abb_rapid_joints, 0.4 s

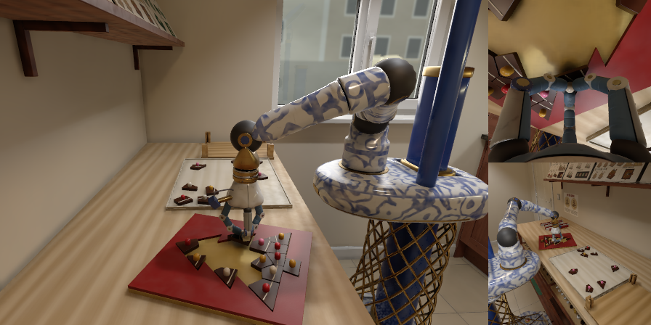R joints -74 65 -64 95 67 64 73, 482 282 31, 1 2 -100, 12 -99 -2, 10, tips 0 -13 132, 12 7 132, -11 6 132. Torso joints 581. Base. Camera 525 908 435, -6 -95 -32, -100 6 2
MoveAbsJ [-73.9,65.5,-64.3,94.6,66.7,64.2,73.2], vmax, fine, tool0;
g_MoveTo 9.7;
Set_thumb [0.0,-12.6,132.1];
Set_index [11.6,6.5,131.7];
Set_middle [-11.0,6.1,132.1];
Set_torso [581.4];
Set_base [0.0,0.0,0.0];

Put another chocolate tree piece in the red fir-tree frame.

MoveAbsJ [-73.8,65.9,-63.5,95.3,67.4,63.2,72.5], vmax, fine, tool0;
g_MoveTo 0.0;
Set_thumb [0.0,-9.3,130.3];
Set_index [7.0,4.2,128.9];
Set_middle [-6.6,3.7,128.6];
Set_base [-0.1,-0.1,0.0];
